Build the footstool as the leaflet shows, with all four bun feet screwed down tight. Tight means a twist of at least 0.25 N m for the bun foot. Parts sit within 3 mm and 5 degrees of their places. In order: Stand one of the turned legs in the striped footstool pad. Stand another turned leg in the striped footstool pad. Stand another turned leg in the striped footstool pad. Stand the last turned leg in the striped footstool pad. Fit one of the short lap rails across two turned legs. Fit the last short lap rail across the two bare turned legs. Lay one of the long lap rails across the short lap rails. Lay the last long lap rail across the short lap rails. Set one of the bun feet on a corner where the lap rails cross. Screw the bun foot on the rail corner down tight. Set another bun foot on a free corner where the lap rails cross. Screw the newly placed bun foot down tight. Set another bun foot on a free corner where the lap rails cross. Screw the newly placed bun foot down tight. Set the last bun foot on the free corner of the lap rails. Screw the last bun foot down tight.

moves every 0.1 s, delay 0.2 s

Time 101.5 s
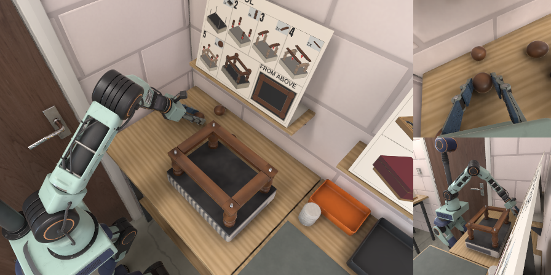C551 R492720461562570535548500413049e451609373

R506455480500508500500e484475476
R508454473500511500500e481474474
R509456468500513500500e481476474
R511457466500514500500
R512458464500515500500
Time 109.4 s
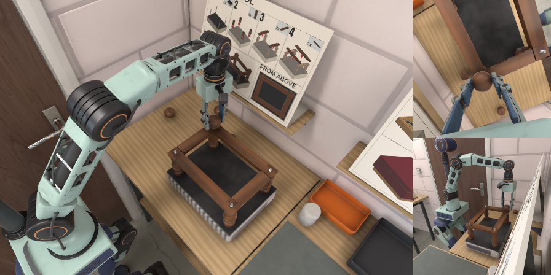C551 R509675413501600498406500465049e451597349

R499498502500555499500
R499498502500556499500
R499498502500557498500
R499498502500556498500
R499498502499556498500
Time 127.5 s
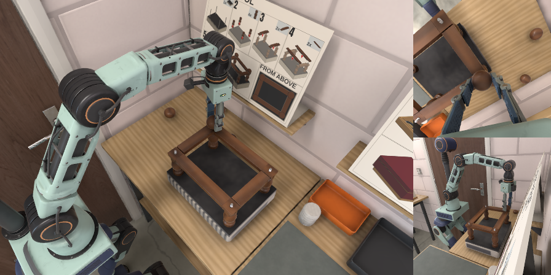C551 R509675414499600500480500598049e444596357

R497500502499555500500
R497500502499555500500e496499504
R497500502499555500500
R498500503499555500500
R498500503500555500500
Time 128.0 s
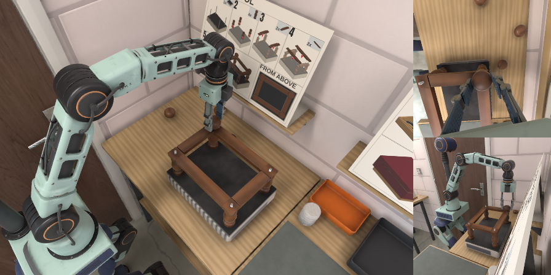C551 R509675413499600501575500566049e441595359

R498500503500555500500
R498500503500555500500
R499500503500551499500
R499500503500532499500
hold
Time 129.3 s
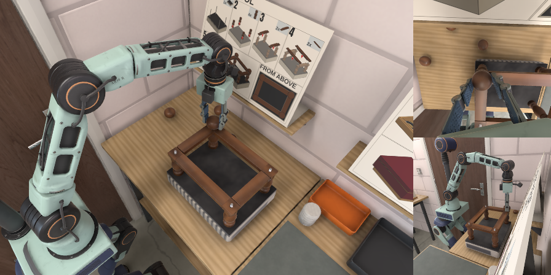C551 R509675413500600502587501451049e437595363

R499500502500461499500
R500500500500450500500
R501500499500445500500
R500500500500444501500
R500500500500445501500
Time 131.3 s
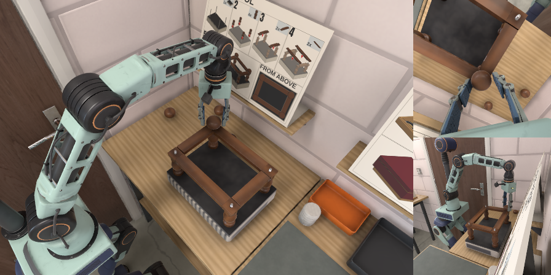C551 R508675414499600498404499473058e449597351

R500500500500468500500
R500500500500489500500
hold
hold
R500500500500512499460
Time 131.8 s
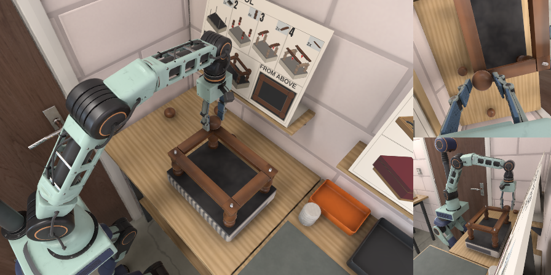C551 R508675414500600499429499430058e451597349

R500500500500525498460
R500500500500539499460
R500499500500550499460
R500499500500555499490
R499500500500555499490
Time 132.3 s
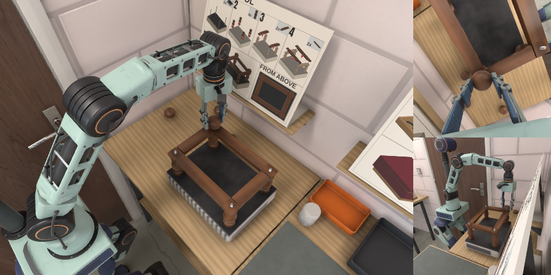C551 R508676414501600499405500468050e448596351

R499500500499556499490
R499500500499555499500
R498500500499555499500
R498500500499556499500
R498500500499555499500
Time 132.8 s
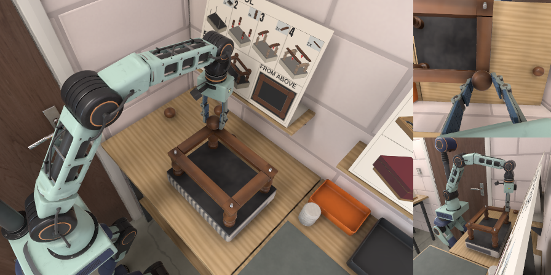C551 R509676414499600499426500567050e446596355

R497500501499554499500
R497500501499555500500
R497500501499555500500
R497500502498555500500e496500505
R497500502499555500500
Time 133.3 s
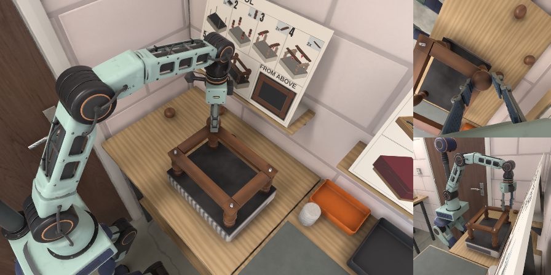C551 R509676414499600501521499598050e442595358

R497500502499555500500
R498500502500556500500
R498500503500554500500
R498500503500554500500
R498500503500555500500
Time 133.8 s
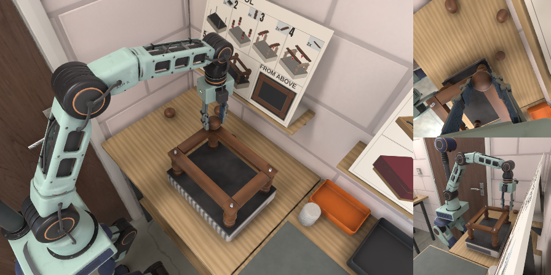C551 R509676413500600501596500530050e439594361

R499500503500551500500
R499500503500532500500
hold
hold
hold
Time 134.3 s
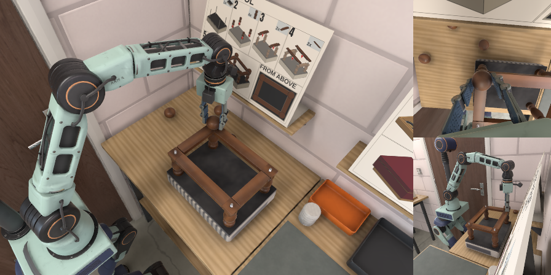C551 R509676413500600501587501451050e437595364

R500500500500500500500
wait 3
R500500502500488499515
R499500503499475498508
R499500502499461499500
R500500500500450500500
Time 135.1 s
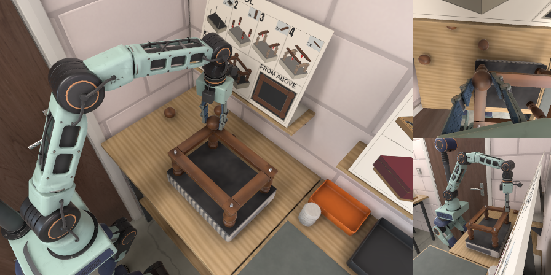C551 R508676414501600501592500462056e437594364

R501500499500446500500
R500500500500445501500
R500500500500444501500
R500500500501445501500
R500500500501446501500
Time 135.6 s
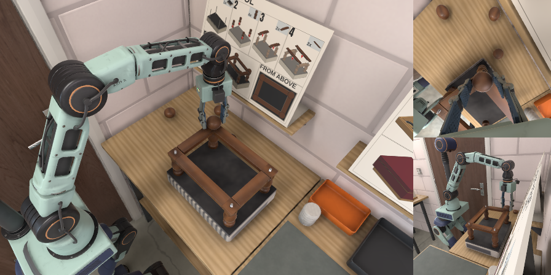C551 R508676414500600501584499554058e440594360

R500500500500445501500
R500500500500445500500
R500500500501444500500
R500500499500445501500
R500500500500445501500
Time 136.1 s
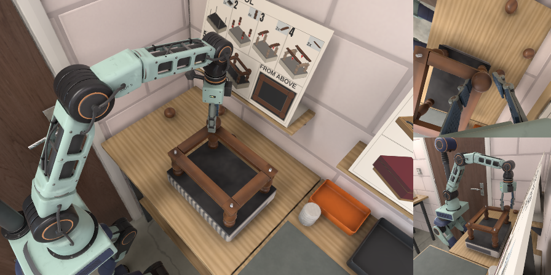C551 R508676414499600501495499600058e443595357

R500500501500445500500
R500500500500446500500
R500500500500445501500
R501500499500445501500
R500500500500445501500
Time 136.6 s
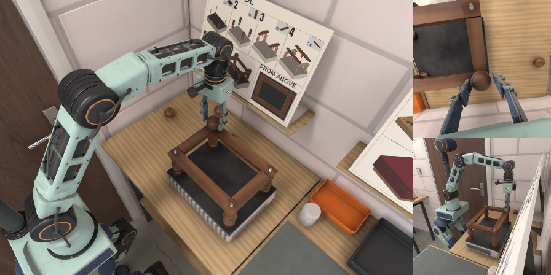C551 R508676414499600499411499545058e447596354

R499500500500445501500
R500500500501445500500e508502490
R500500500501449500500
R501500499500469500500
R500500500500488500500
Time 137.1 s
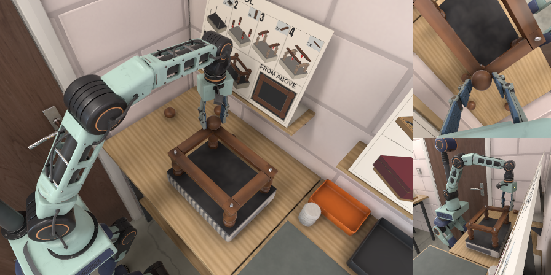C551 R508676414500600499416499446058e450597350

hold
hold
R500500500500512499460
R500500500500525498460
R500500501500539499460
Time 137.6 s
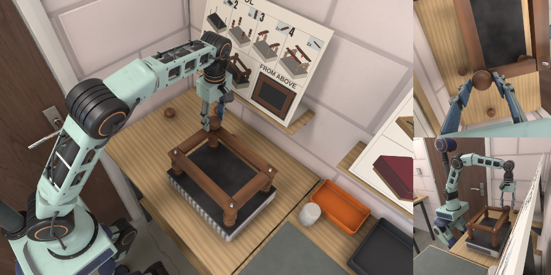C551 R508676414500600499427499432058e450596350

R500500500500550499460
R500500500500555499490
R499500500500555500490
R499500500500555499490
R499500500499555499500
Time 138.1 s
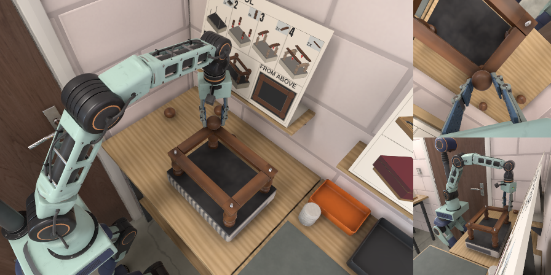C551 R509676414500600498401500510050e447596353

R498500500499555500500
R498500500499555499500
R498500500499555499500
R497500500499555499500
R497500501499555500500
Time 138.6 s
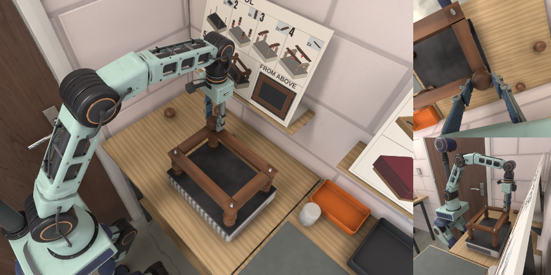C551 R509676414499600500460500592050e444596357

R497500501499555500500
R497500502499555500500
R497500502499553500500
R497500502499540501500
R497500503499528501500
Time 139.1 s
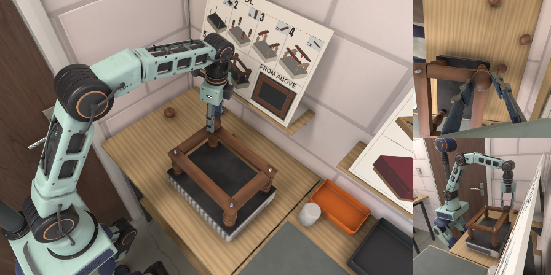C551 R509676413499600501559499581050e440595360

R498500503499522501500
R498500503500521501500
R498500503500521501500
R498500503500522501500
R498500503500522501500
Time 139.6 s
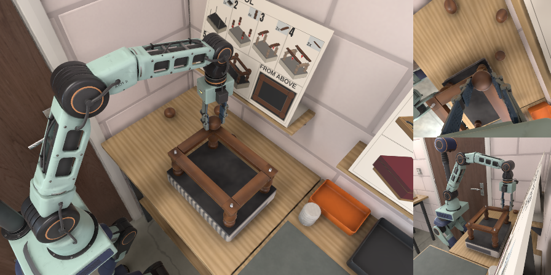C551 R509676413500600501592500540050e439595361

R498500503500519500500
R498500503500512500500
hold
hold
R499500503500508500500
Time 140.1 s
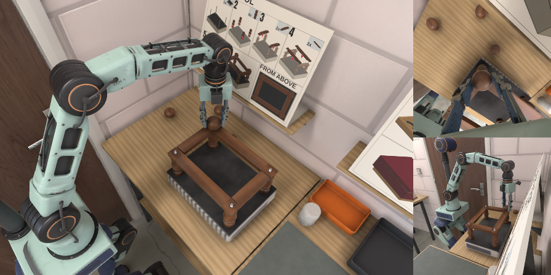C551 R509676413500600501600500509050e438595363

R499500503499516499500e499499501
R499500503499519499500
R499500503500518499500
R499500502500511499500
hold
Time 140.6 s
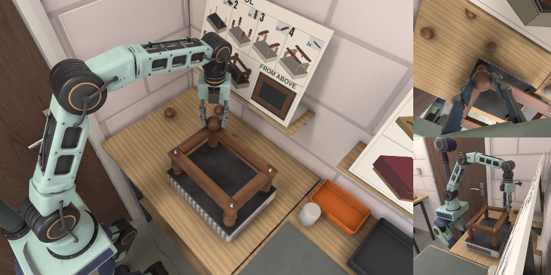C551 R509676414501600500599499487050e437595364

hold
R499499500501508500500
R499499500501515500500
R499499500500517500500
R499499500500516500500
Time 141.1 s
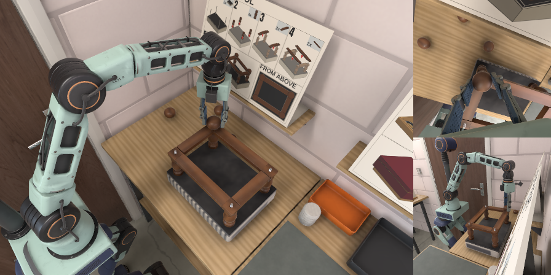C551 R509676414501600501596499473049e437594364

R499499500500511500500
hold
hold
R498500500500502500515
R498500500500501500513
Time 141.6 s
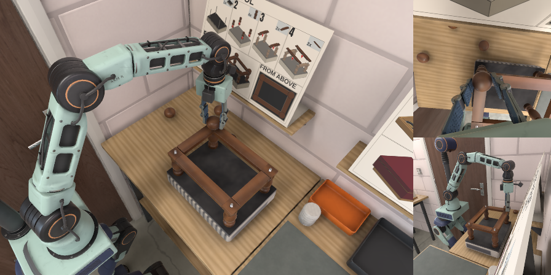C551 R509676414501600500590499457049e436595364

hold
R501500500
R501498500
R500492501
R500484502500498500500
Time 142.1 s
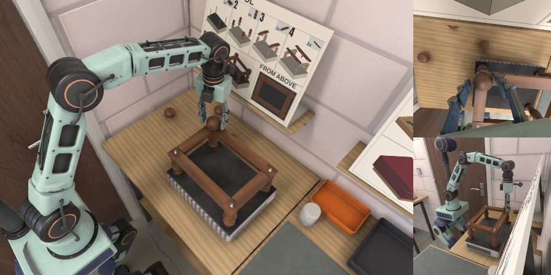C551 R508676414501600500590499456062e436594364

R498476504500492500500
R496472507501485501500
R493479511502477501500
R491490513502471501500
R490499514502469501500
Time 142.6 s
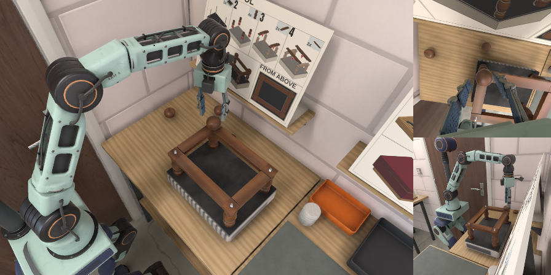C551 R507665417501600502596500472062e436594363

R490503513502469501500
R490506511502470501500
R489508509502470502500
R489509508502470502500
R489511507503469503500
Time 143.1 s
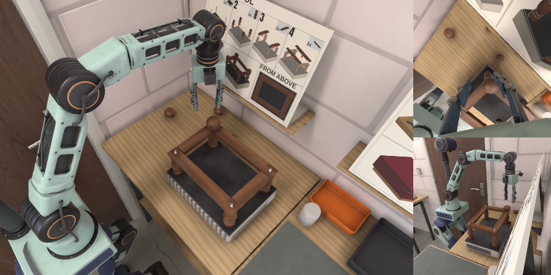C551 R501665424498600505596501530062e437594363

R488512505503469503500
R488513502502470503500
R487514502502469503500
R487515502502469504500
R487515500501469504500
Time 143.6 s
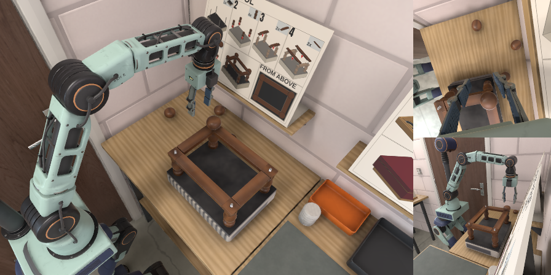C551 R495672426490599505563502578062e439595363

R487516499501469504500
R486517499501469505500
R486517498500470505500
R485517498499470505500
R486517498499470504500
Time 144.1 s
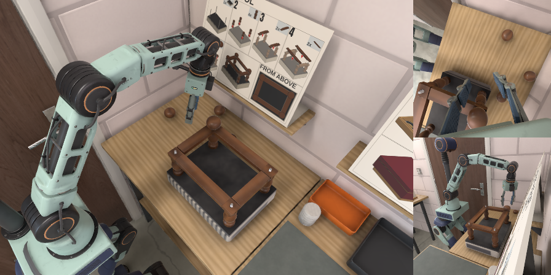C551 R488681426481598499508503600062e442598364

R487518498499469505500
R487518497498469505500
R489518498496470504500
R489517498495470504500
R491517498495470504500
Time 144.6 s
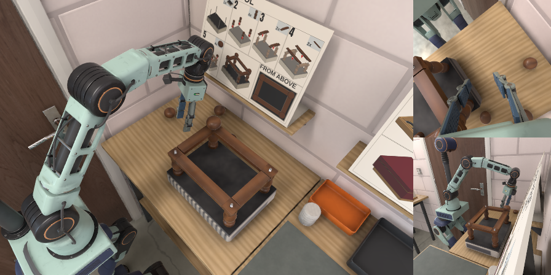C551 R480690425478596483451504587062e445602369

R493518498494470504500
R495518499493470504500
R498519500492470503500e503517518
R501519501491471502500
R503519502490471501500
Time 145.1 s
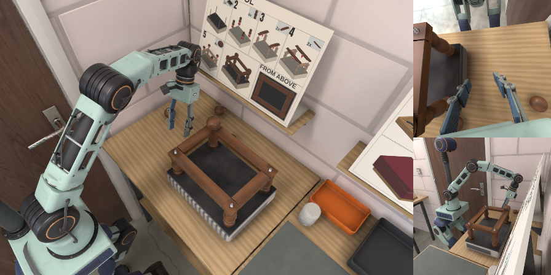C551 R476701424489591459408507540062e447610378

R505518504488472501500
R510517506488472500500
R517516508487472499500
R523511511487472498500
R532507515486472497500
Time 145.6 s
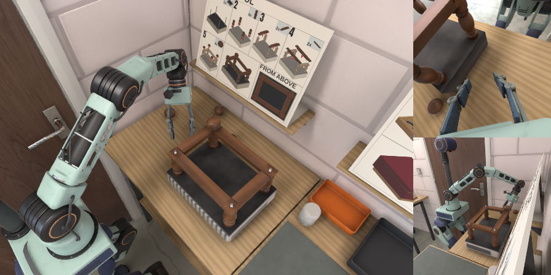C551 R480710426512581442401508490062e445622391

R540502518486474495500
R545497519487477494500
R547492520488479493500
R545491518488481492500
R541493514489484492500
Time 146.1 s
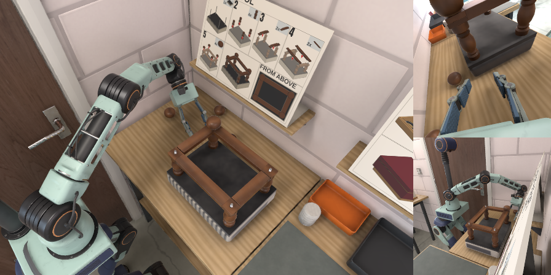C551 R500712435546562437417504444062e442638402

R531499508492489495500
R521503502495493497500
R512503500
R505501500500499498500
hold
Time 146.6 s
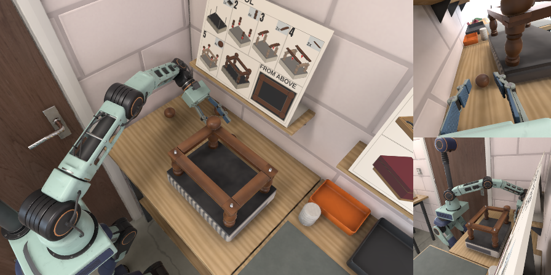C551 R517711440564547440432500427062e442647405

hold
R502504497
R506510494500500501500
R510516491500499502500
R512519489
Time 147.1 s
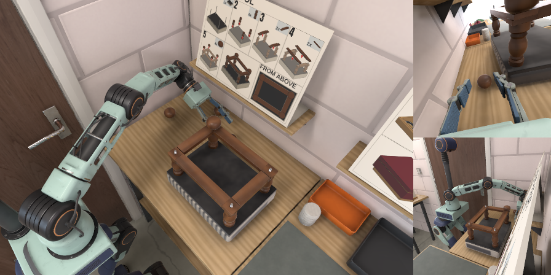C551 R518712439565547440432501427062e442647405

R511519489
R510517491501500500500
R508514493
R506510494
R503506497
